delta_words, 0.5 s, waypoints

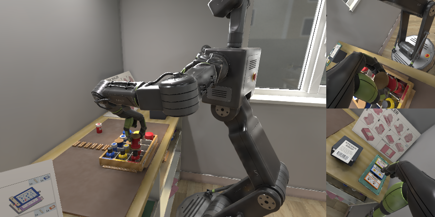R 194 251 1369, 1 100 0, -97 1 23, 96, tips 15 -12 123, 21 106 124, 4 106 125, -13 107 122, -28 104 102. L -110 356 677, -1 100 -1, -73 -1 -68, 30, tips 15 -24 124, 24 -69 125, 7 -69 125, -10 -42 57, -22 -42 51. Base. Camera 1301, 0 33 94, 100 0 0

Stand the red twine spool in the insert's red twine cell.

R away 1 tipaway 0 L right 17 down 20 away 83 cw 15 close 15t501488497i499506499m500506498r500499499l501501501 B500500500
